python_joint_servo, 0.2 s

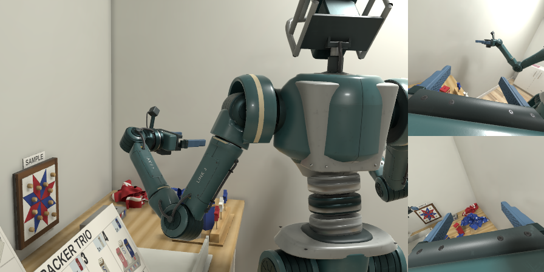R joints 26 19 2 101 80 -62 142, 573 -163 366, 61 79 -7, 78 -62 -10, 110. L joints -5 26 39 117 -66 88 -56, 363 296 345, 45 -89 -7, -89 -45 -5, 110. Torso joints 493. Base. Camera -960 572 582, 96 -23 -17, -23 -97 3
right.servo_j([0.452, 0.330, 0.033, 1.771, 1.395, -1.081, 2.483])
right.gripper.move(0.110)
left.servo_j([-0.095, 0.455, 0.688, 2.048, -1.160, 1.544, -0.980])
left.gripper.move(0.110)
torso.move(0.493)
base.move(0.000, 0.000, 0.000)

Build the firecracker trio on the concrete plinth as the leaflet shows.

left.servo_j([-0.107, 0.449, 0.681, 2.074, -1.209, 1.512, -0.967])
